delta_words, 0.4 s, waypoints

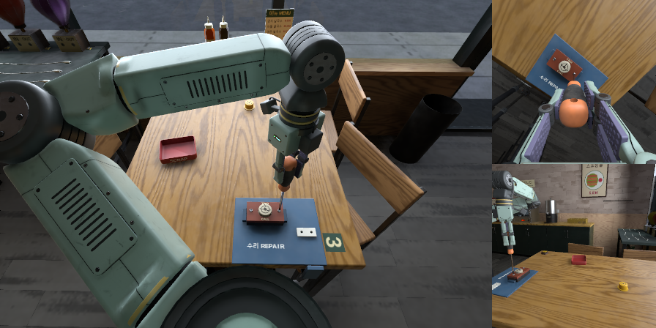R 87 389 307, 0 100 0, 80 0 60, 31. Base. Head 0 50. Camera 598, 0 77 64, 100 0 0

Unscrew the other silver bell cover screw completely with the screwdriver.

R right 3 up 1 away 1 cw 50 close 9
